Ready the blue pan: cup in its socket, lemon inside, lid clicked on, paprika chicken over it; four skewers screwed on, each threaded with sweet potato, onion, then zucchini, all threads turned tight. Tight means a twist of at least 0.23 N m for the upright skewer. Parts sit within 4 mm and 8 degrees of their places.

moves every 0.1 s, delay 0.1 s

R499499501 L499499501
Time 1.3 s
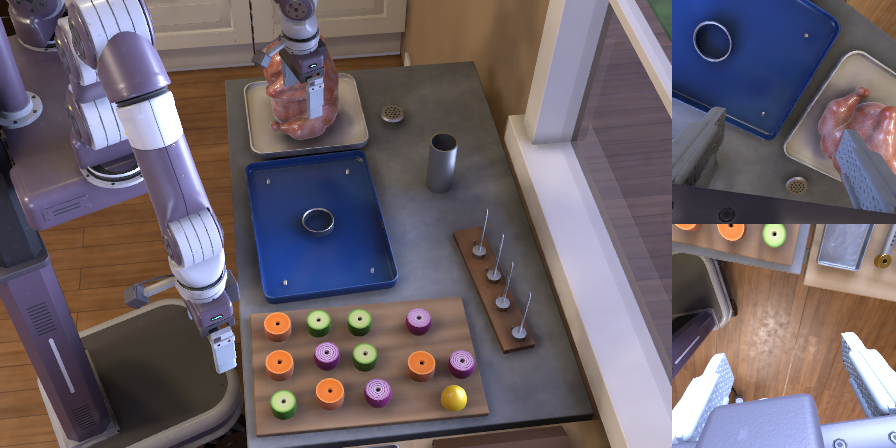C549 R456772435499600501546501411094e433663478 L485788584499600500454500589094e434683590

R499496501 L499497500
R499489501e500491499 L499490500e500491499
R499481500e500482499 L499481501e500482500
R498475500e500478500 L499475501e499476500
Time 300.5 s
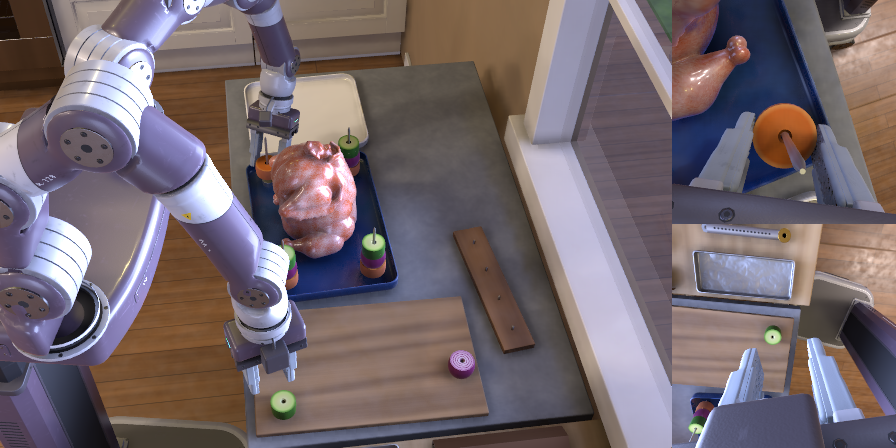C549 R478764414500600500408500462040e443646418 L466834580485593465407499537049e458718578

L500504500
hold
hold
L499499500500500499510
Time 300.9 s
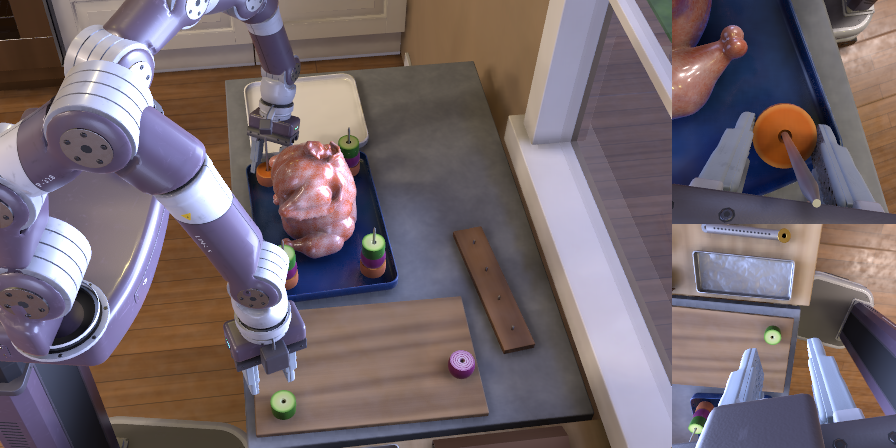C549 R478764414500600500408500462040e443646418 L466836580486593465407499537049e458719577

hold
hold
hold
L499496498
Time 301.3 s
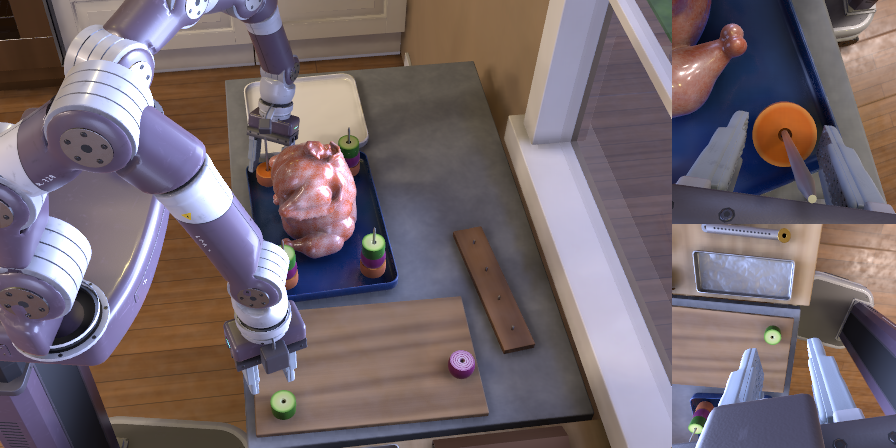C549 R478764414500600500408500462040e443646418 L466836580487593465407500537059e458719578

L499483498
L499468499
L499452499
L500441498
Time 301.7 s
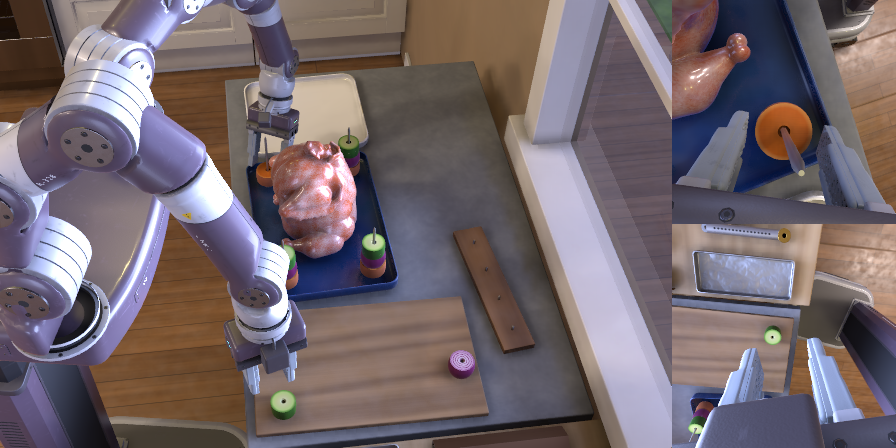C549 R478764414500600500408500462040e443646418 L466827580487593466407500537059e458707577

L508438496499497500500
L518440494499494500500
L530448489499492500500
L540455485499491500500
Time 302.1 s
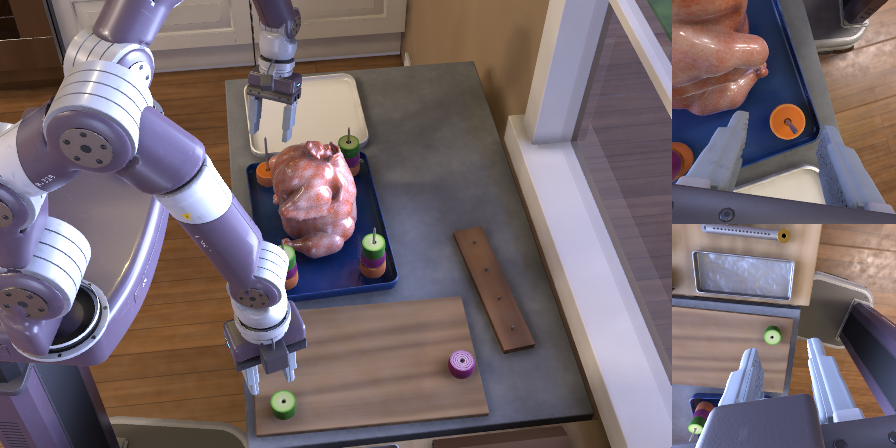C549 R478764414500600500408500462040e443646418 L471802579489593465405501531059e459685571

L546462480499490501500
L550467477499489500500
L552473473499488499500
L552477471499487499500
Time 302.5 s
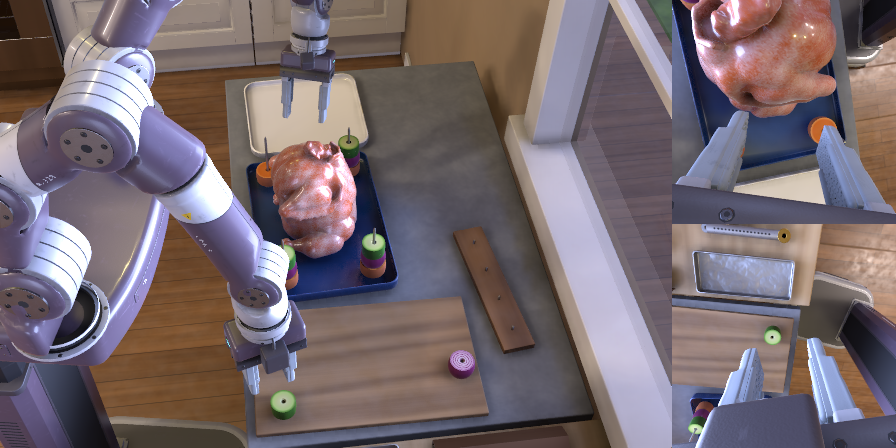C549 R479764414500600500408500462040e443646418 L492787571494593464401500516059e466677561

L552481468499487499500
L551485465499487499500
L550488462499486499500
L548491459499486499500
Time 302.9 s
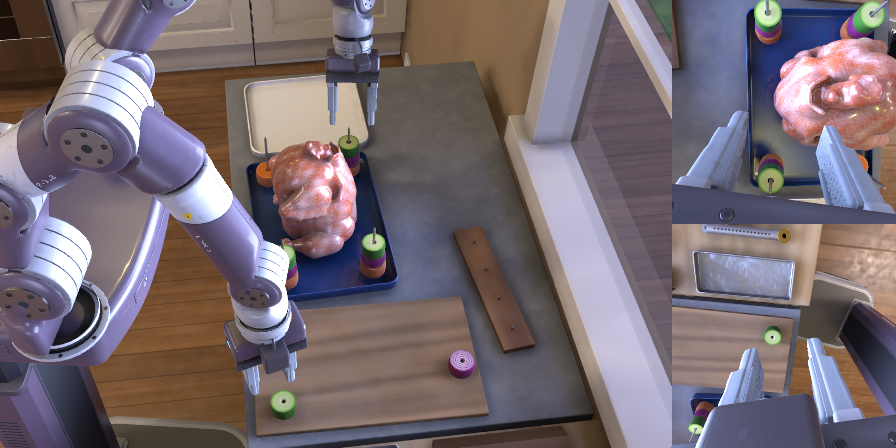C549 R478764414500600500408500462040e443646418 L514780557501593464400500497059e474676551

L547495456499486499500
L544500454499485499500
L542504451499485499500
L539507449499485499500
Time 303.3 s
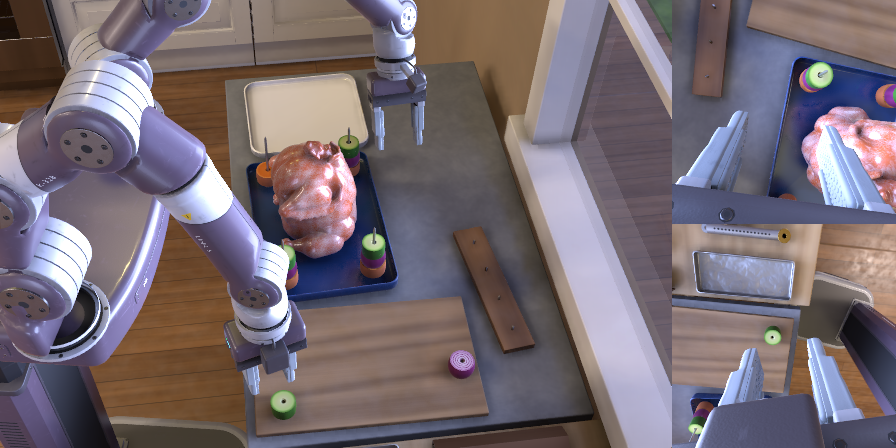C549 R478764414500600500408500462040e443646418 L533780539509593464403500476059e482679540

L535512447499485499500
L531516446500486499500
L526522446500486499500
L522526446499486499500
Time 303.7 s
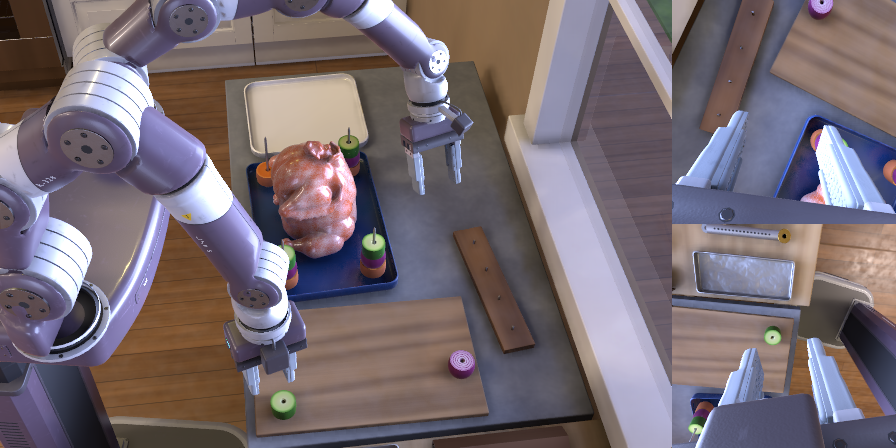C549 R478764414500600500408500462040e442646418 L548786517515593467410500457059e489686526

L517530446499486498500
L513532447499487498500
L508537448500488499500
L505539450500488499500
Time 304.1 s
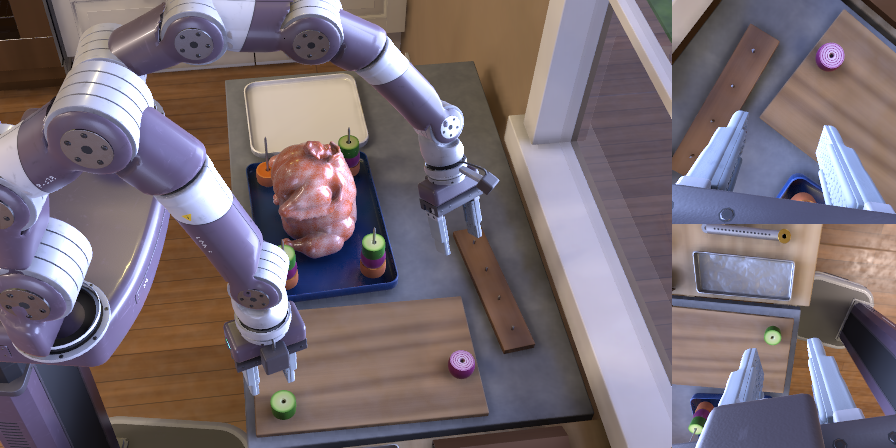C549 R478764414500600500408500462040e442646418 L555799495522593470420500440059e493698512

L503541452499489499500
L500543454499490499500
L498543459500491499500
L498538465500492499500
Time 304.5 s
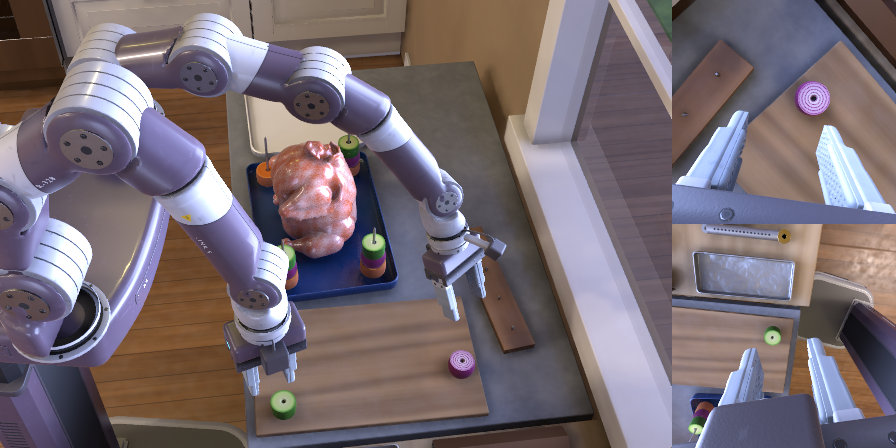C549 R478764414500600500408500462040e442646418 L556817475526593474430500429059e493715499

L497529473499494499500
L498519482
L498510491
L499503498500499499500
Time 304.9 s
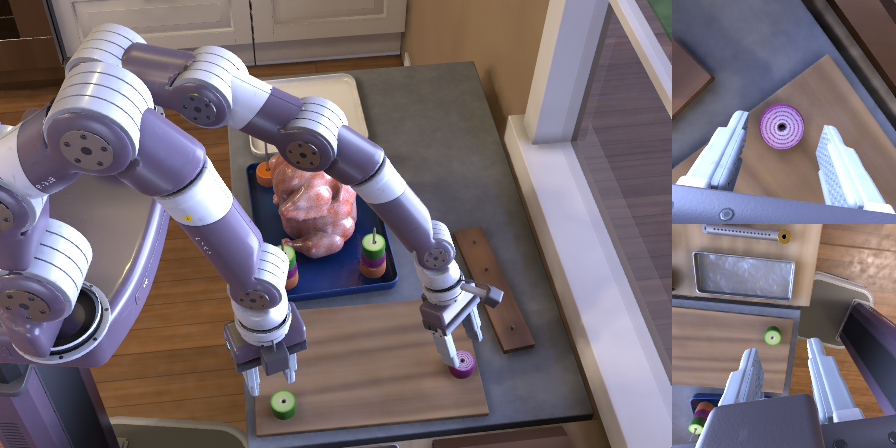C549 R478764413500600500408500462040e442646418 L555829465528593476435500424059e491726493

hold
hold
L499508503
L500515504499500501500
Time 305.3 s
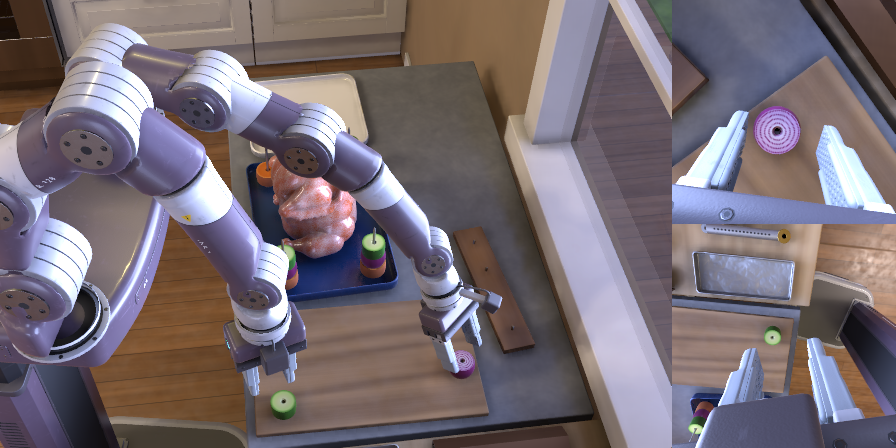C549 R478764414500600500408500462040e442646418 L556829465529593476436501424059e491728494

L500517504
L500514502
L499512501
L498510500
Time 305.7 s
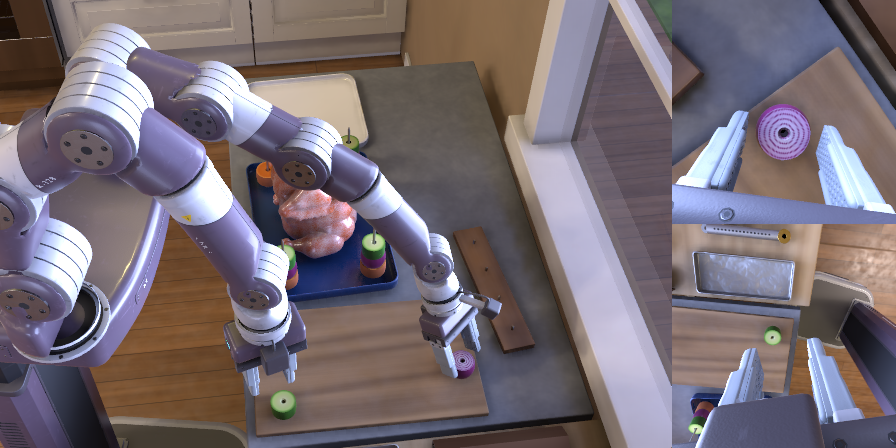C549 R478764414500600500408500462040e442646418 L556837466528593476436499424059e489738495

L499506500
hold
hold
hold
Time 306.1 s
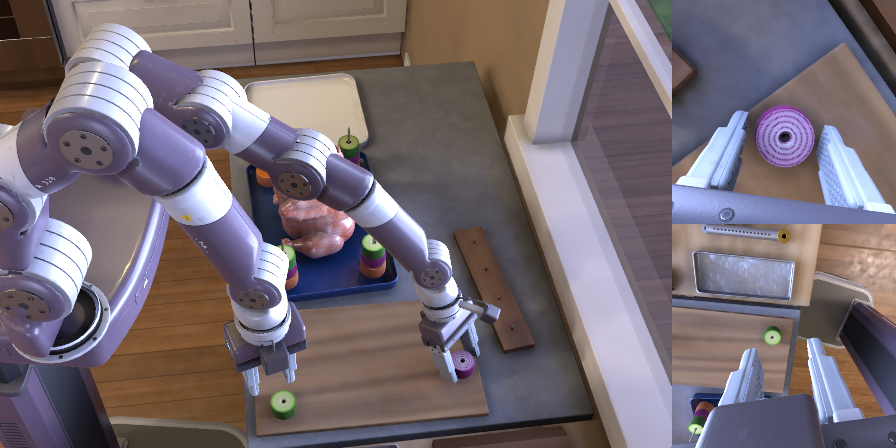C549 R478764414500600500408500462040e442646418 L556839466528593476436500424059e488741495

L498498501500500500497
hold
L499499500500500500497
hold
